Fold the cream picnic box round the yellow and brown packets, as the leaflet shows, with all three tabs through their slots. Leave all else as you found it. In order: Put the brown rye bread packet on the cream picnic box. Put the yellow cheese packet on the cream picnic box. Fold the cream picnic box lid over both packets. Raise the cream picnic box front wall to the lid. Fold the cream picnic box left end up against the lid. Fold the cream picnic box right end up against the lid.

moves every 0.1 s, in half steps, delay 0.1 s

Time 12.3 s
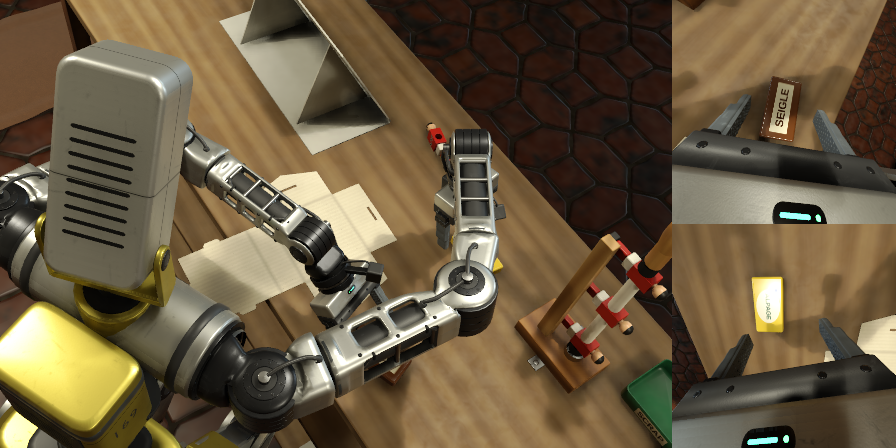C558 R590804436517598491422508438092e568742370 L547810385555572458440500420087e457765447

R551528498503532495500
R532516497501520496500
hold
hold
hold
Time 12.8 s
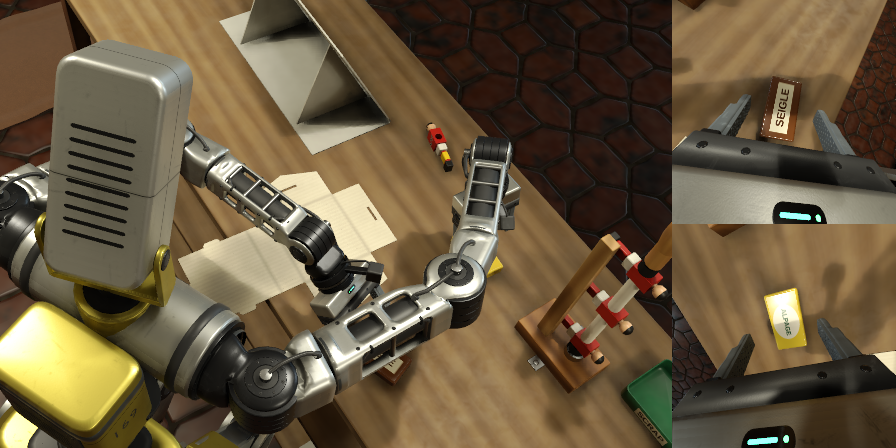C558 R599809436517598489412510454088e565746375 L547810385555572458440500420087e457765447

hold
hold
R502516500502500500497 L505514497
R502534500502500502494 L511530494500500500495
R504546499 L512538489
R502546500 L512538489
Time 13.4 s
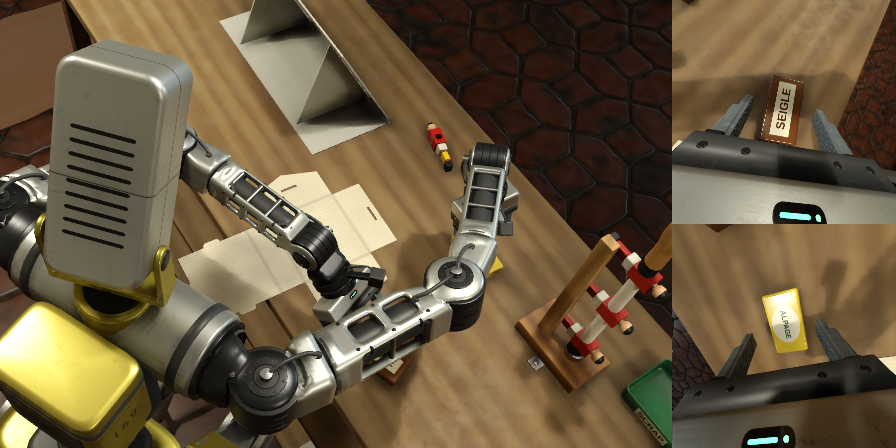C558 R599814436517598490412510454082e566747375 L549815384555572458440500420082e458766446

R502544500 L512538489
R502538500 L511534492
R502522500 L507518494
R502506500500500500497 L502506500500500500497
hold
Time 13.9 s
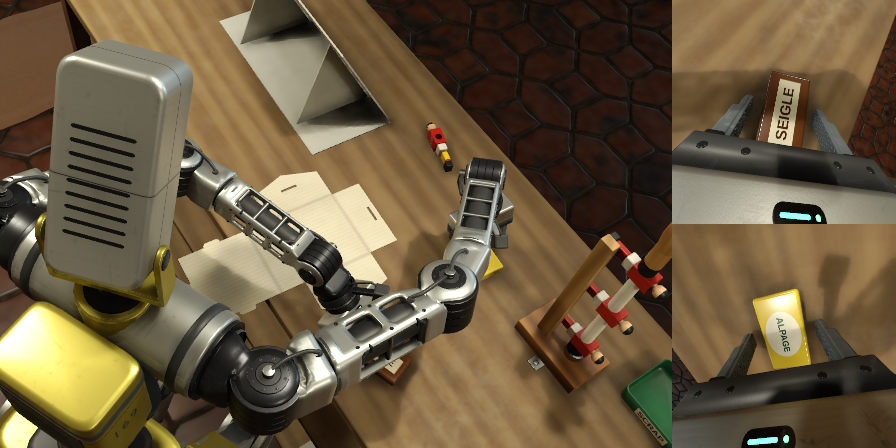C558 R600823436517598490412510454082e564753376 L551822382555572458440500420082e460772441

R500500500500500500460 L500500500498500500460
R500500500500500500460 L500498500498500500460
R500500498500500500460 L500500500500500500460
R500500498500500500490 L500500500500500498490
R500500500500500500490 L500500500500500498490
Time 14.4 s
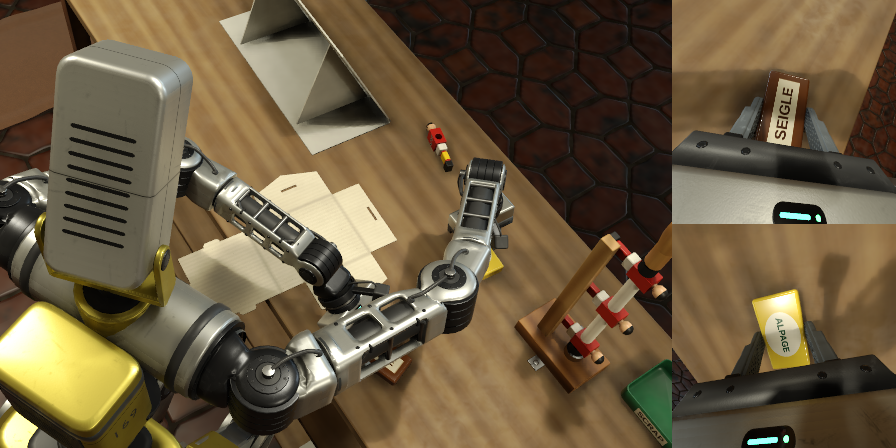C558 R600823435517598490412510454056e564753376 L551822382555572458440500420057e460772441

R500500500500500500490 L500500500500500500490
hold
hold
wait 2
R500478500 L500476500
R498456500500498500500 L497452505500498500500e501470514
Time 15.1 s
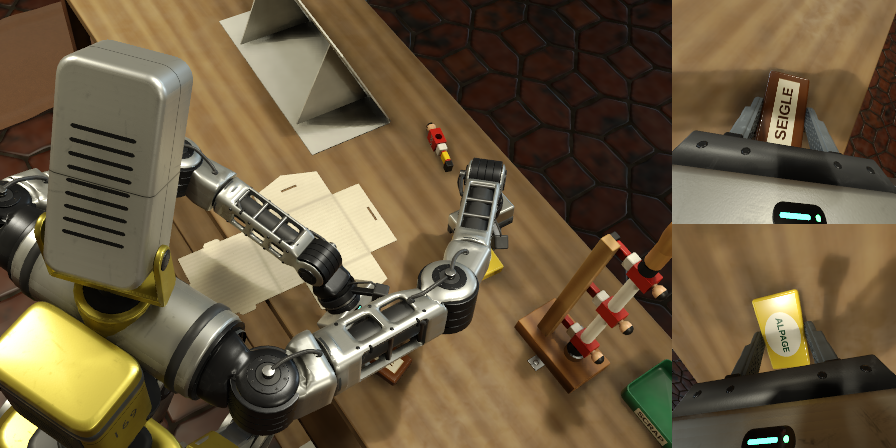C558 R600822435517598489412510454056e564753376 L551822382555572458440500420057e460772441

R482442502500488500500 L487442527500490500500e485460534
R465448499500478500500 L475446554500480500500
R455466499500470500500 L461464580500472500500
R449486498500466500500e513478475 L456486591500466500500e464494534
R447498501500464500500 L453498598500464500500
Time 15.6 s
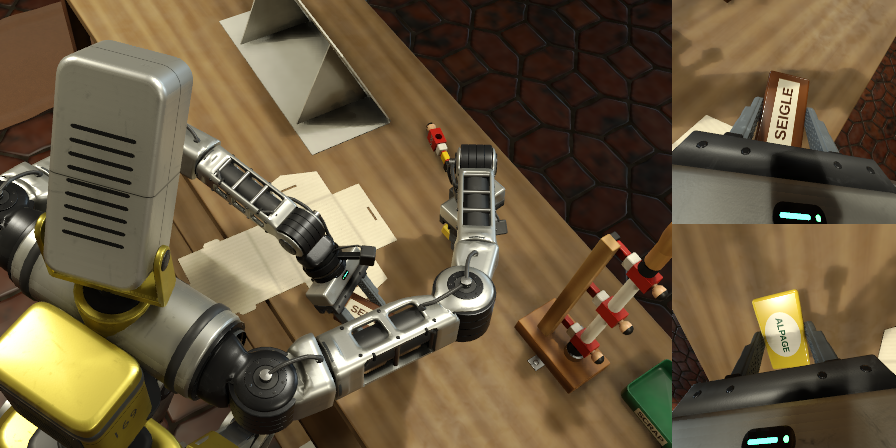C558 R592811435519598493422511438056e568746370 L545810395562572468454500411057e453764451

R447502499500464500500 L451500598498464498500
R447502499500466500500 L451500598498464500500
R447502501500466500500 L453498598500464500500
R447502501498464500500 L451500598500464500500
R447502499498464500500 L449500598500464500500e433500522
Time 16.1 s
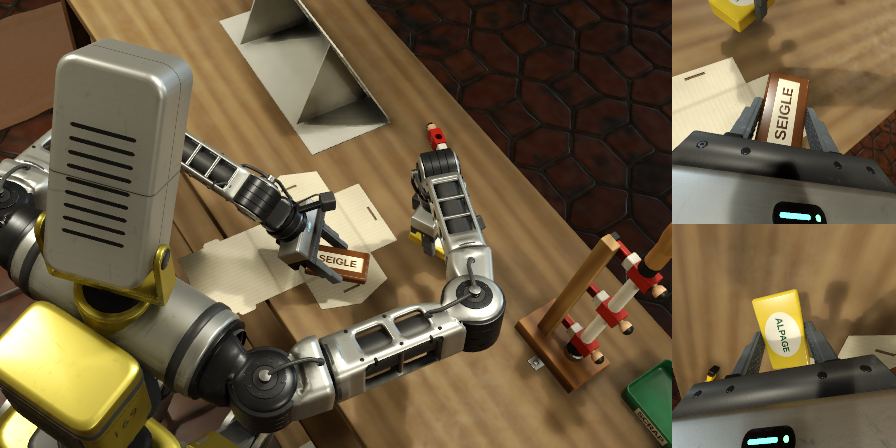C558 R577811435521598500447511416056e570743365 L532809422569572491487499401057e433766462

R447502499500464500500 L449500598500464502500e436498517
R447502499500466502500 L451498596500464502500e437498513
R447502501500466502500 L449500597500464500500e437494511
R445502499500464500500 L449500598502464500500
R445502499500464500500 L449498598502464500500
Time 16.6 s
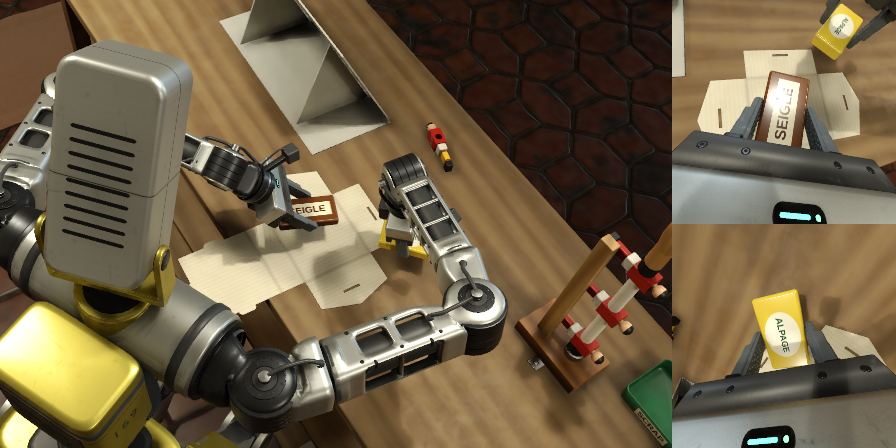C558 R563812435519598507478511403056e571743364 L518809449568572514521499402057e415765467

R447502501500466500500 L449498597500464500500
R447502501500466500500 L452500586500468500500
R445502499500464500500 L462500571500474500500
R445502499500464500500e496492509 L478500541500484500500
R445502499500464500500
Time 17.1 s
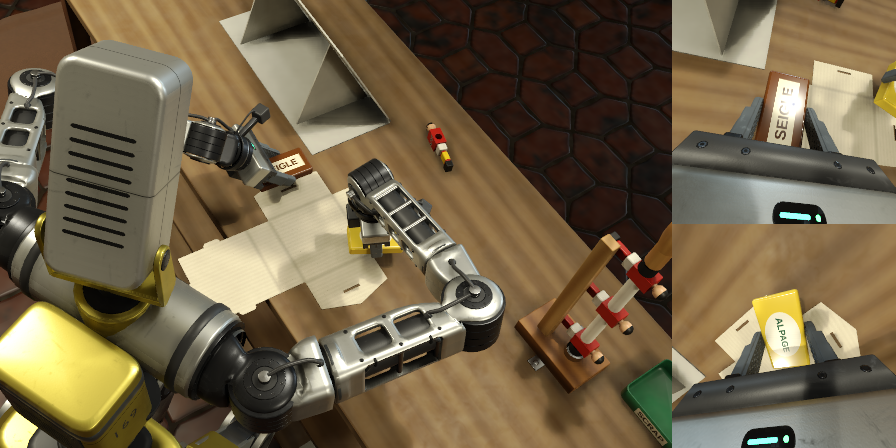C558 R548813435516598513511511401056e570743365 L506809472561572533548499412057e402765467

R447500499498466500500 L500498500
R445502499498466500500
R445502499500464500500
R449502498500466500500
R469500498500480502500
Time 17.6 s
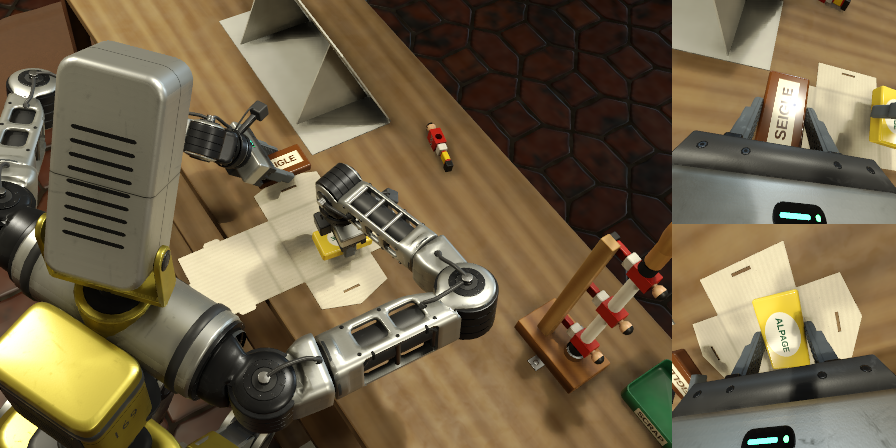C558 R533813435511598517544510411056e568742369 L505809472561572534549499413057e401765467

R490500500
R500500500500500500500 L500500500
hold
R500502500
R500516502
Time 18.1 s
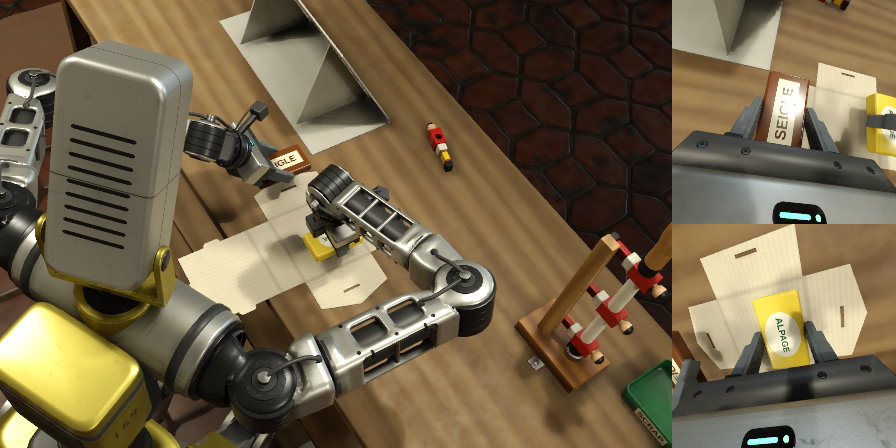C558 R530814435510598517549511413056e568743370 L505809472561572534549499413057e401765467

R500534502
R500540500
R500534500500500500511
R500520500
hold
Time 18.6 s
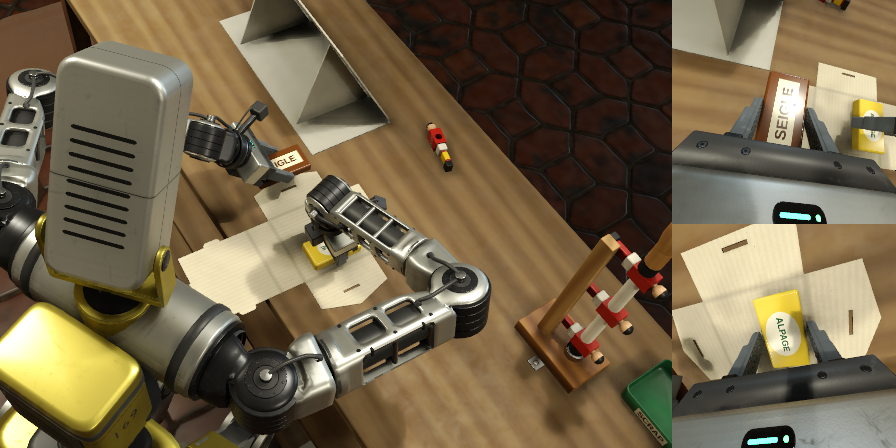C558 R530822435510598517549510413067e567747372 L505809472561572534549499413057e401765467

hold
hold
hold
R500480500 L516504480e522502499
R502460498502500500500 L536510456e547508498
R504452489510500500500 L552516436
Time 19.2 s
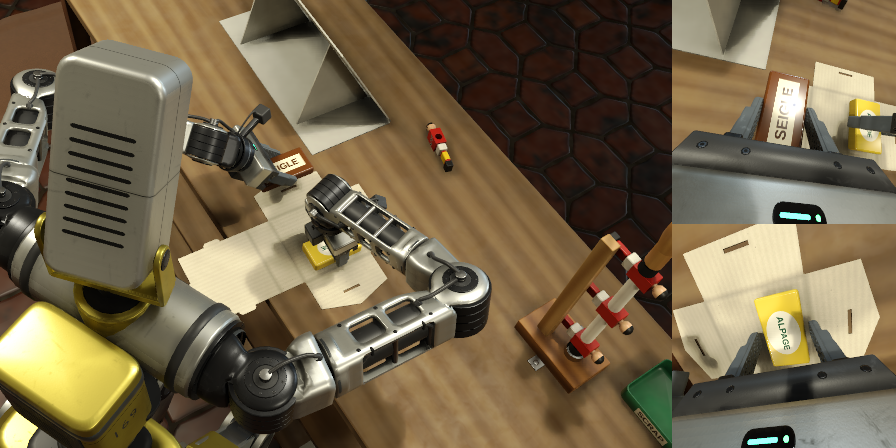C558 R530819435510598518548511413067e567746372 L508810469561572534549499413057e403765467

R506458480517502503500 L561522428
R512476471525504503500 L555530431
R515496466529504504467 L543538444
R515506462532504506500 L524542468500502502500
R513510463532504506460 L508538490500502502512e511514492
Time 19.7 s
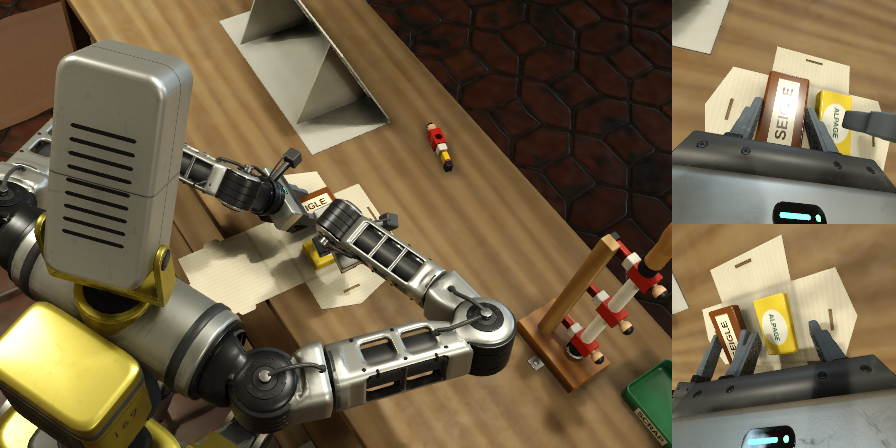C558 R533812429508592538546530416067e573744357 L521818453561572534549499413057e421774463

R512512461532504506460 L500524500e500506498
R513516465531502504460 Le498502500
R507528476521502502474
R502536489509500502500
R502524498
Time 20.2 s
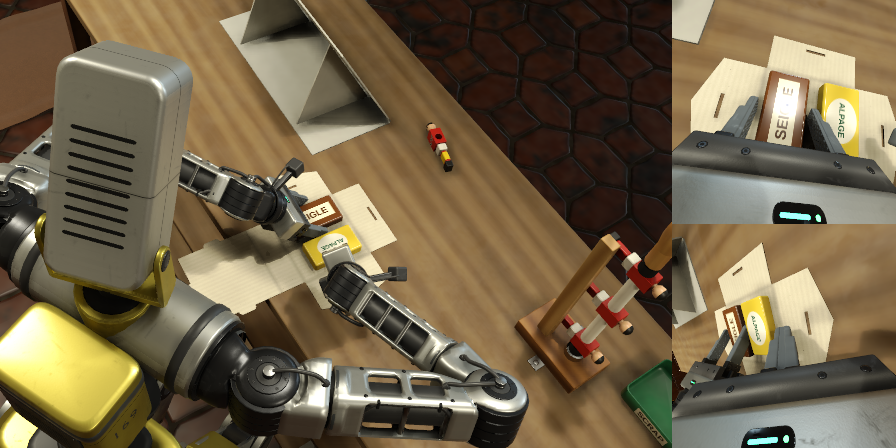C558 R536818420507581559542551425000e576752335 L522822452561572533548500412069e422776462

R502508500
hold
L500500500
R500500500 L500496500
L500476500
L498454498502502500500
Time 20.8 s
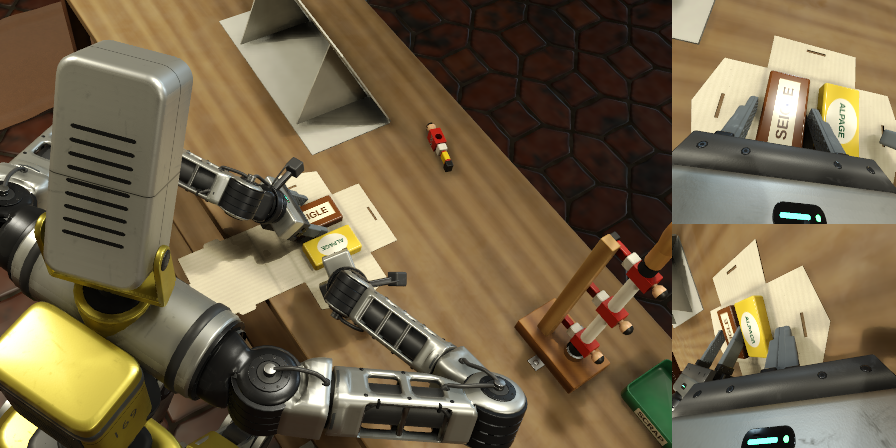C558 R536820420506580559542552425000e576753334 L522822452560572533548500412069e422775462

L487444488503512505500
L474450475507524513504
L462472465512536520500
L453496459514546526503e481454516
L448506456514548526500
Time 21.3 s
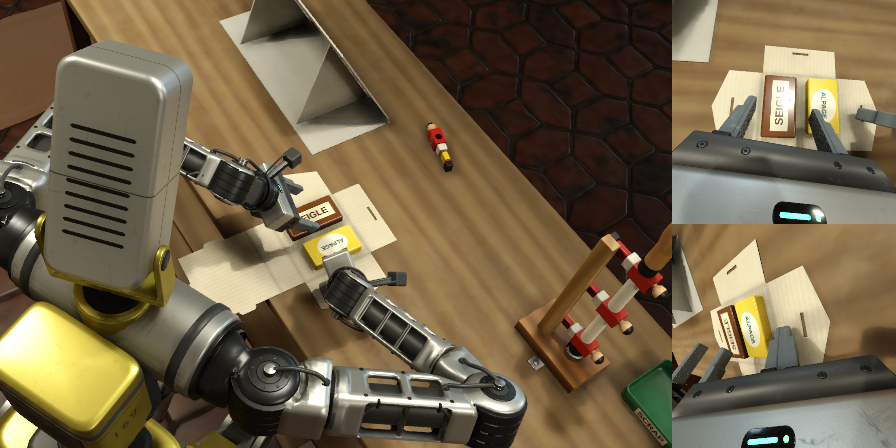C558 R536820420506580559542552425000e576753334 L516810448559576528533509406073e420767466

L445506454514548526503
L445506454514548526500
L446506456514548526500
L446506458514548528500
L446506458514548528505
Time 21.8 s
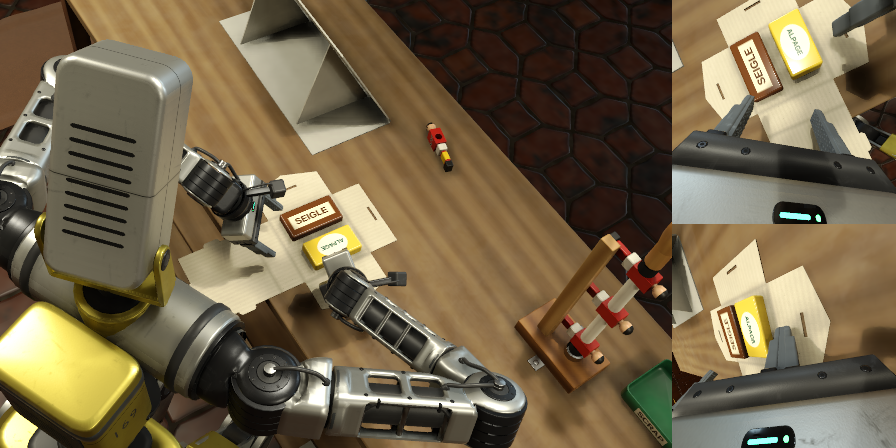C558 R536820420506580559542552425000e576753334 L502812435549586513484524404079e415757468

L446506456514548526500
L446506456514548526503e516466501
L444504459514548526500
L444504459514548526503
L442510459516548525500
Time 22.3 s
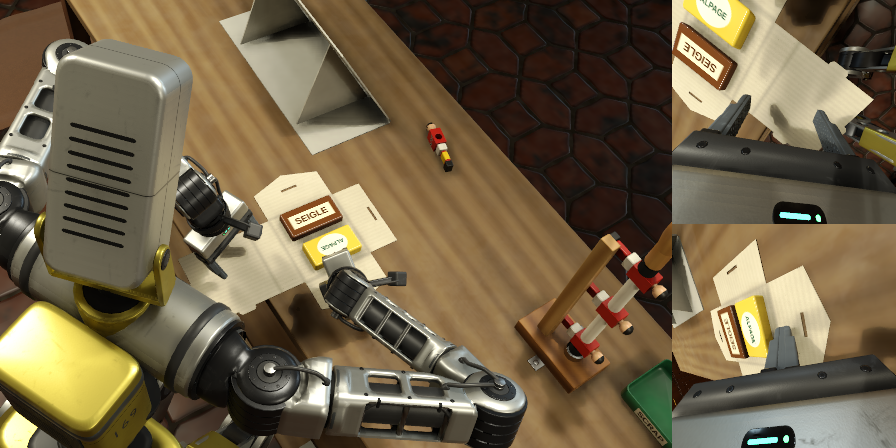C558 R536820420506580559542552425000e576753334 L487813424531595507438526426087e418749469

L445516460515544523500
L457526470511528512500
L472534481506510501500
L486524491
L497508496500500500500
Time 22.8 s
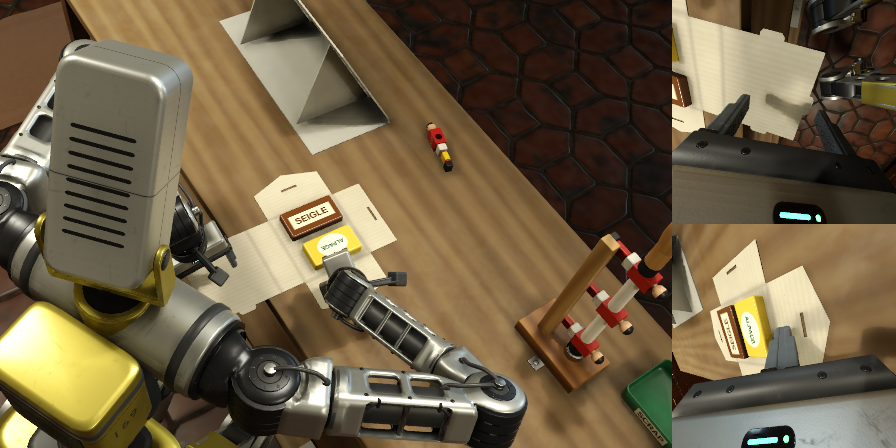C558 R536820420506580559542552425000e576753334 L474819415520597511415522452090e424749468

hold
L500500500
R500502500 L500502502
R500510500 L505512503503500495500
R500518498 L511522506504500491500
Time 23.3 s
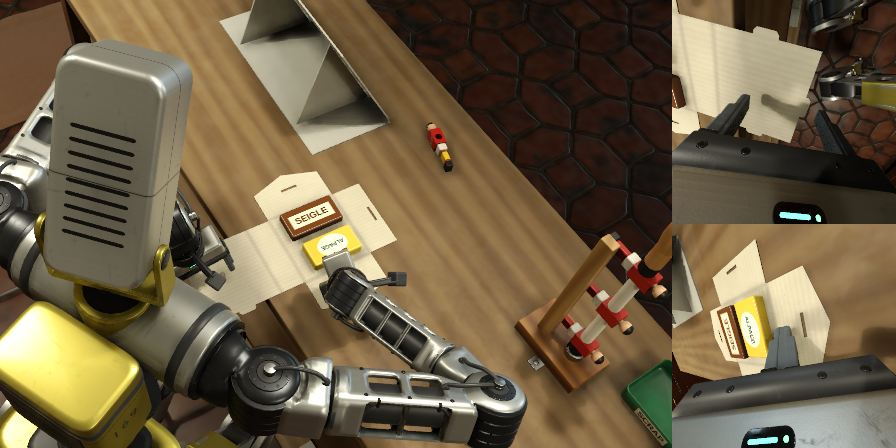C558 R536820420506580559542552425000e576753334 L474820415520597511415523453090e425750468

R502524498 L515526505506500491500
R502522500 L513524505504500491500
R502516500 L514500507501500496500
L514474509498500502500
L514452507496500509500
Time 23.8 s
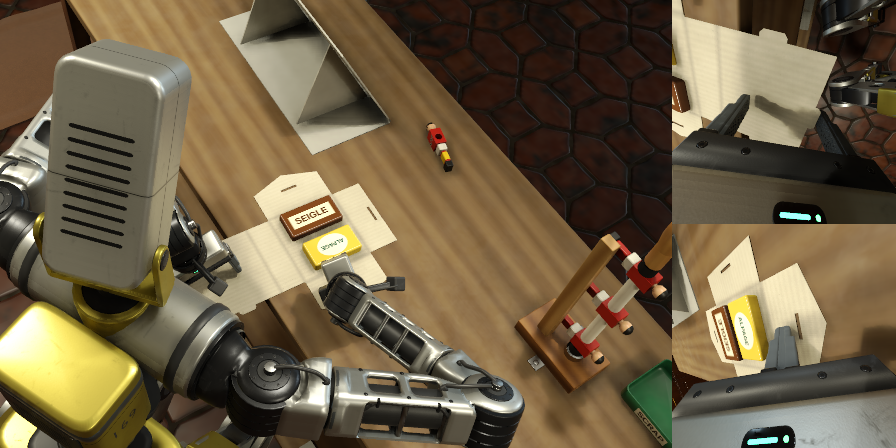C558 R536823420506580560542552426000e575755334 L477824416526596514417529453091e425753467

L516442509494500509500
L523438512494500509500
L530438516495498507500
L539438520497498507500
L546442525497500505500
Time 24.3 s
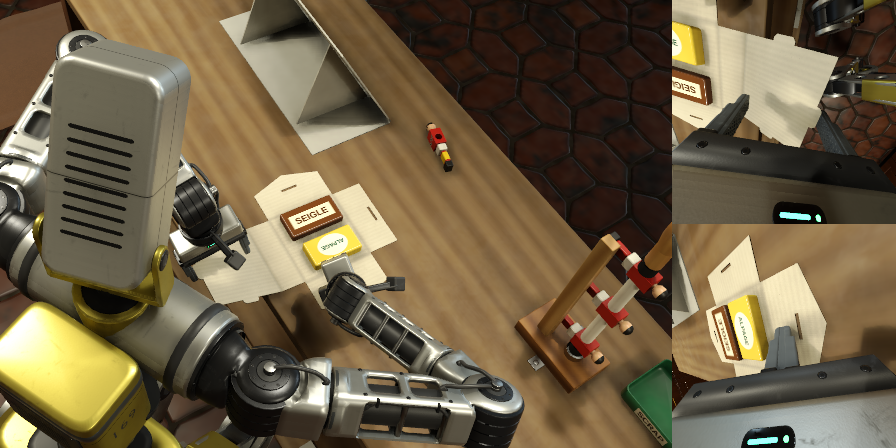C558 R536823420506580560542552426000e575755334 L481808418516598509414518452091e426742467

L553448528496500503500
L553456530496500503495e516470490
L547480527497500505500e519484492
L535506521499500504466
L528520515498500502500
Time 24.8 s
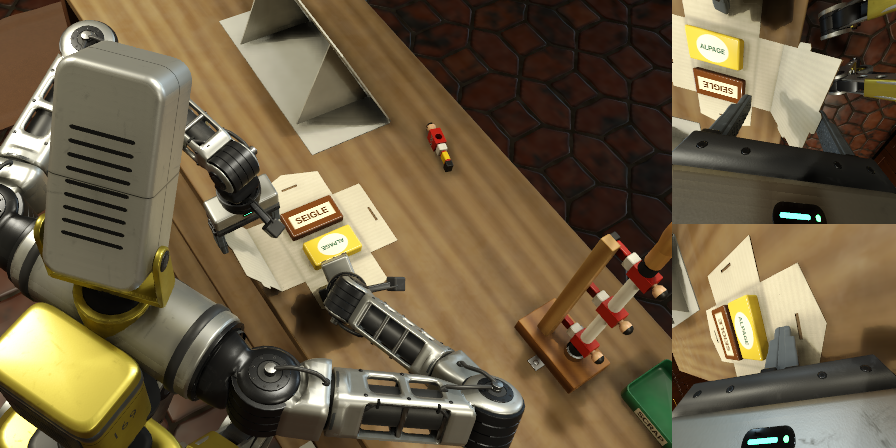C558 R536823420506580560542553426000e575755334 L493798425510599506413512452071e430735466

L521520512498500502500
L512512508
L505506503
hold
L500502502500498500460
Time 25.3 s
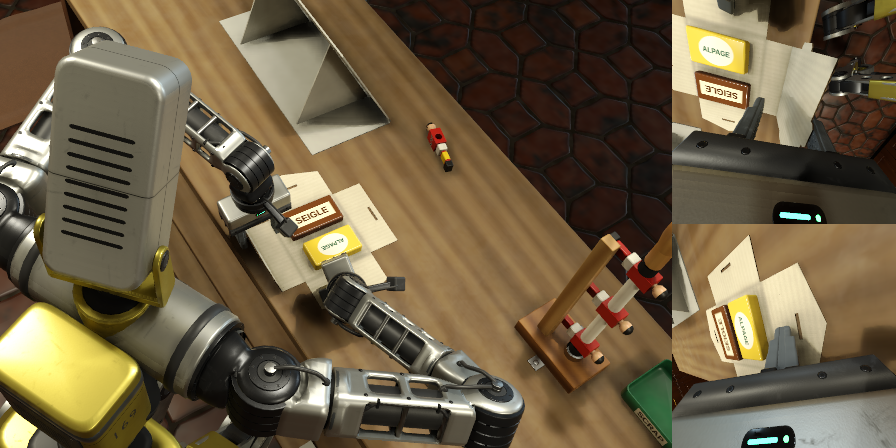C558 R536823420506580560542552426000e575755334 L497801427509599505413510452053e433738465

L500502502500500500460
L502502502500500500460
hold
hold
hold
L507488505495500507500
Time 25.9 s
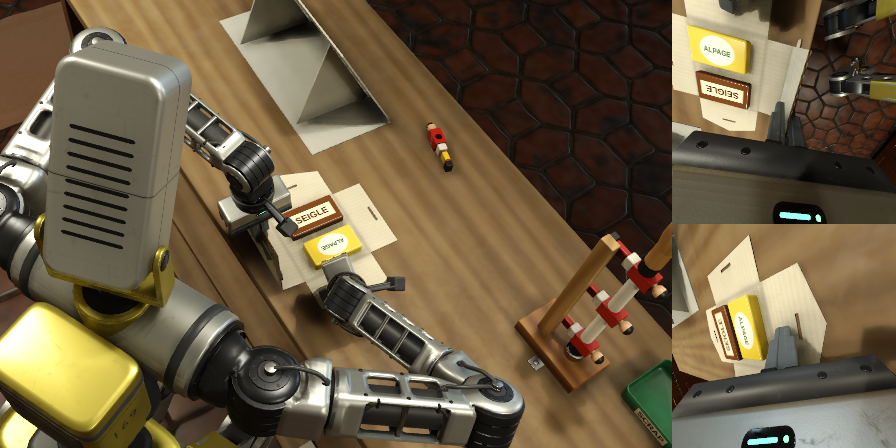C558 R536823420506580560542552426000e575755334 L497801427509599506413511452002e433738465

L517476511493500514500
L523470514491500514500
L526468517492500512500
L530470518494500511500
L535474519494500511500
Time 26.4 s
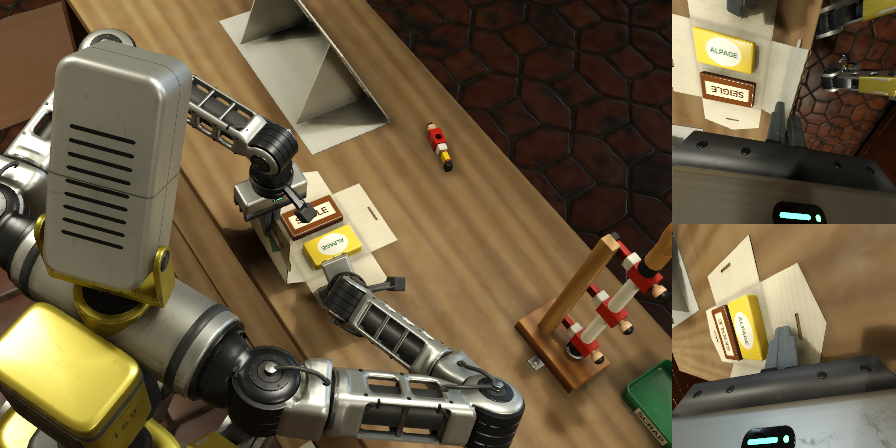C558 R536823420506580560542553426000e575755334 L501795430499600500413499452002e438736463

L537480523494500511500
L540486524494500509500
L540492524494500509500
L542498524494500509500
L537504523494500509500
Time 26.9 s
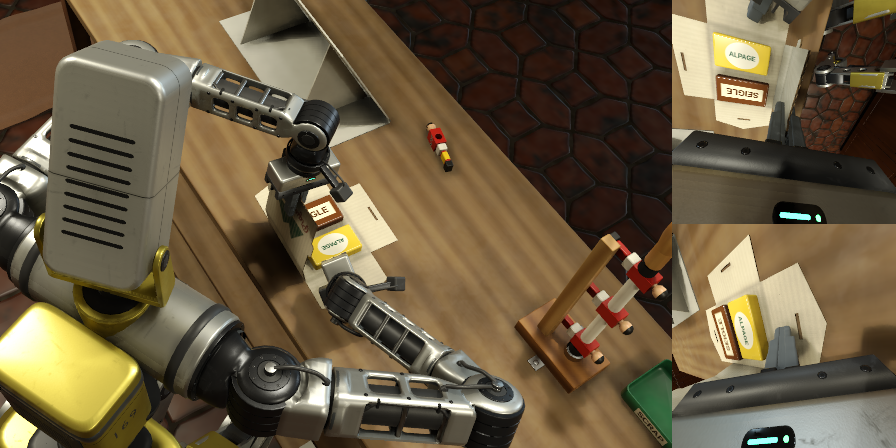C558 R536823420506580560542552426000e575755334 L511791435487599493413486452002e448736457

L532508518495498507500
L521508512
L509504506500498498540
L502502502502500498540
L502502502502500498540
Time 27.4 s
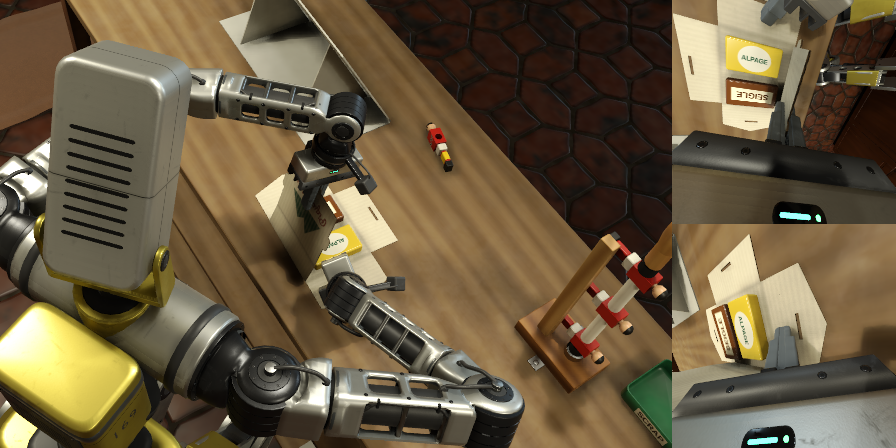C558 R536823420506580560542553426000e575755334 L517792439481598490415478453004e456738451

L502502500500498498540
L502502500500498498540
L500502500500500500537
hold
hold
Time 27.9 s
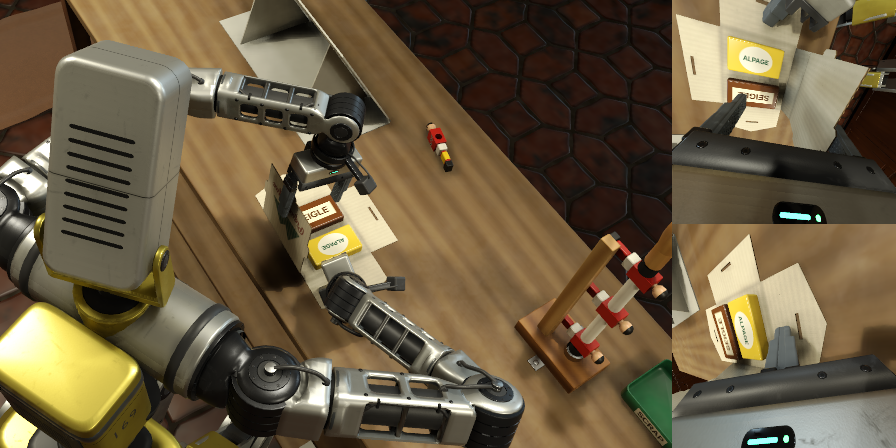C558 R536823420506580560542553426000e575755334 L517792439482598490414479453110e455738451

L505502503500498500500
L516504517501484496500
L527510533501468494500e503498495
Re500500508 L534514544500456492500e507506496
L538514547502450491500e509508492
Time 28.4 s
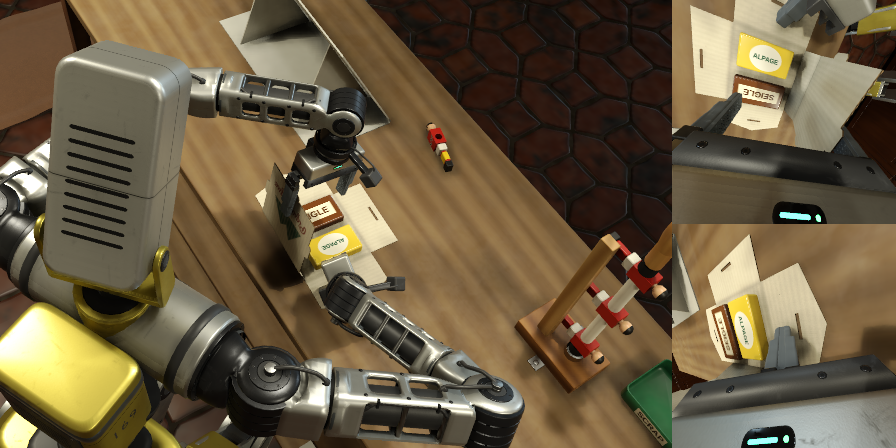C558 R536823420506580560542553426000e575755334 L520793442485598488420481442110e456739451

L531520542501448494500
L523526534497446496500
L514532526491446498500
R502512498 L506534521489448498500
R502492500 L504534520490448500500
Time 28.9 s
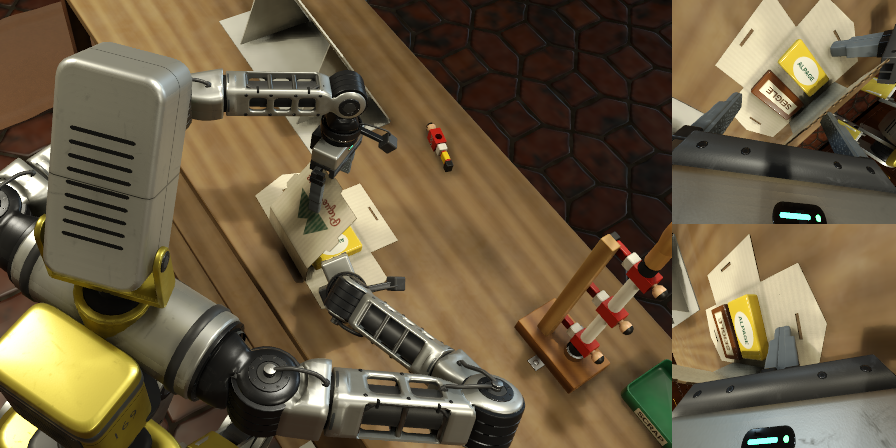C558 R536823420506580560542553426000e576755334 L527799452497598482457482412110e458743450

R507472503494500499500 L503534516488448502500
R528466519482488493500e503456522 L498534511485450505500
R552478532467474490500 L493534506483452508500
R564492542461466490500 L490534500482452510500
R566502541457462491500 L487534495478454511500
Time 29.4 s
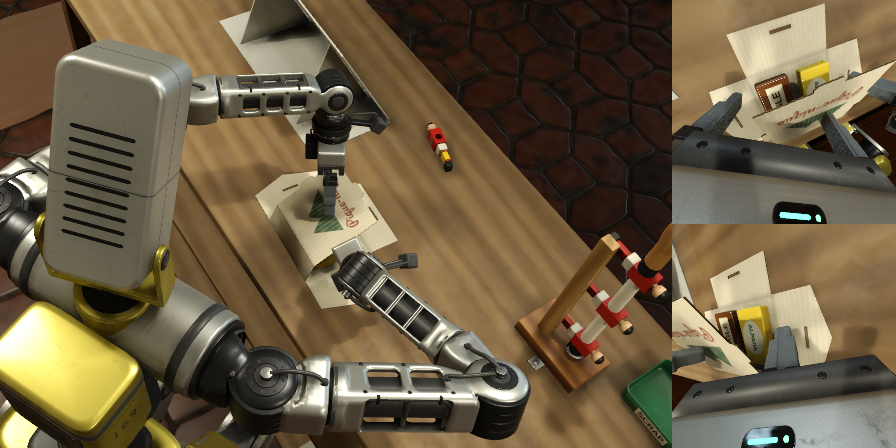C558 R542818423504587549551540424000e576747338 L527808456505595470503470405110e455750452

R566502541457462489500 L486532493476456511500
R568504541457462489500 L486532493478458511500
R570504541459462488500 L491530494486472509500
R563504540461464490500 L495526497493486504500
R544514534470474492500 L500522498
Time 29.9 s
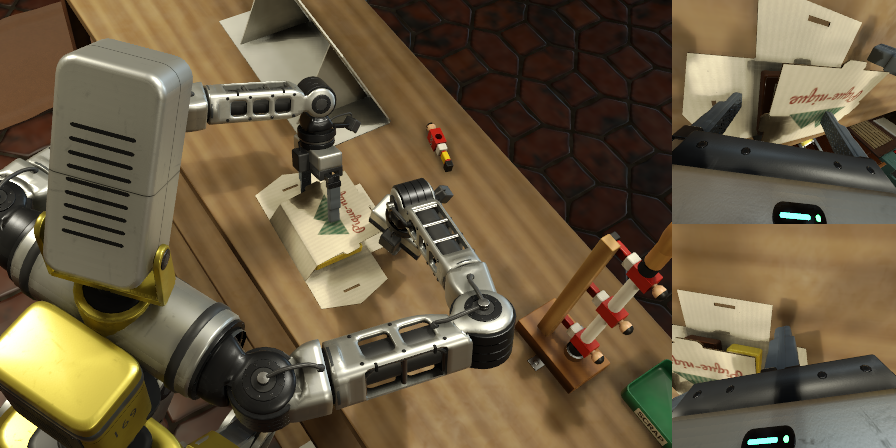C558 R561819435503599512578506438000e572741361 L524816454511589455541455421110e451758455

R522524526480484494500 L497526496
R509522512491492496500 L497526496
hold
hold
hold
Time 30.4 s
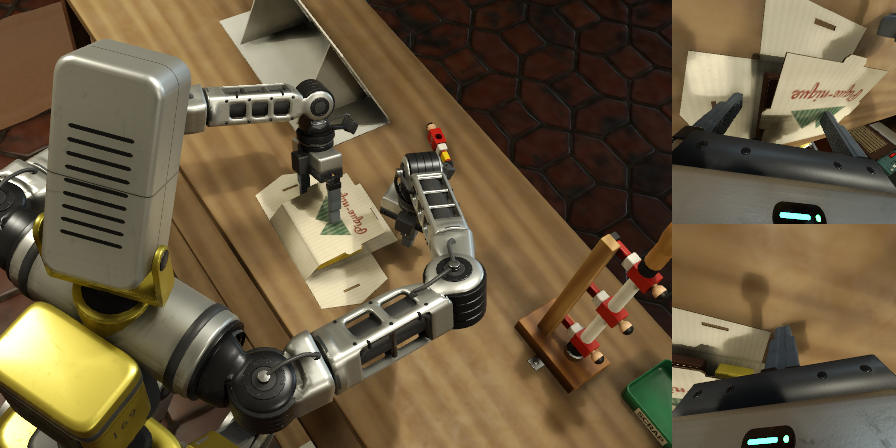C558 R566822440506600496586493450000e566744374 L524817454512589456544456422109e450758455

hold
hold
R503502504
R505504505
R503504504
hold
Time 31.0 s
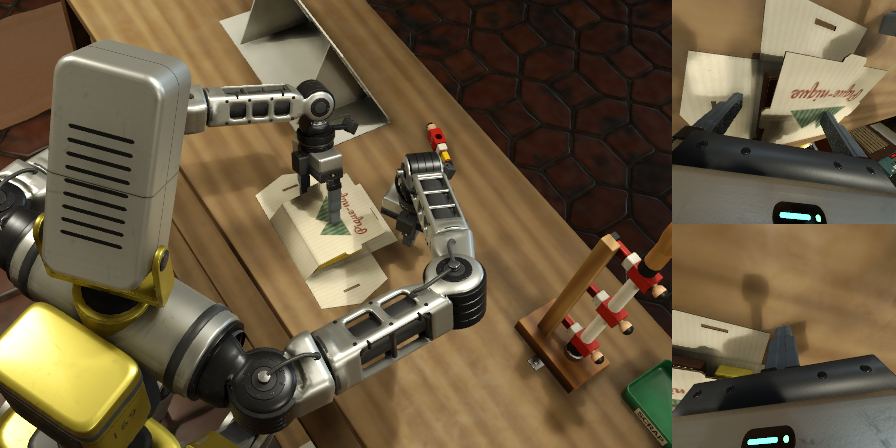C558 R567822440506600497586493450000e566744374 L524817454512589456544456422108e450758455

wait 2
R497508505
R493514508
R493518508
R495516505
R491510508
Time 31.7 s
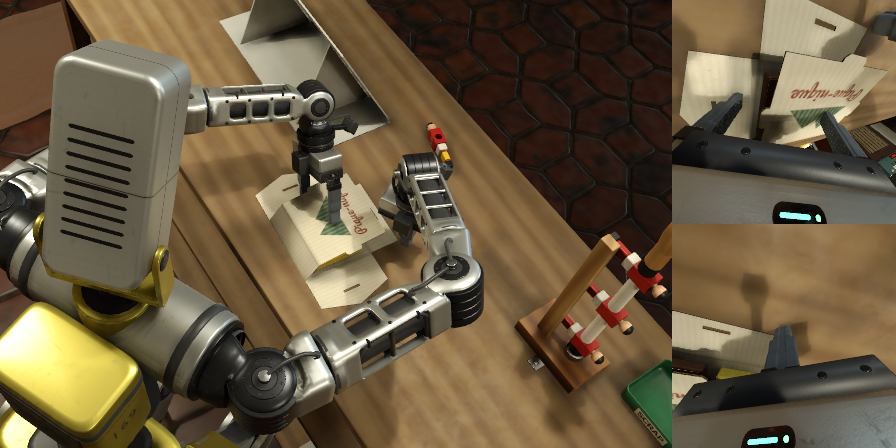C558 R566824441506600497586493450000e565745375 L524817454512589456544456422109e450758455

R486504511
R488502509
R491496506
R491484504
R490472502
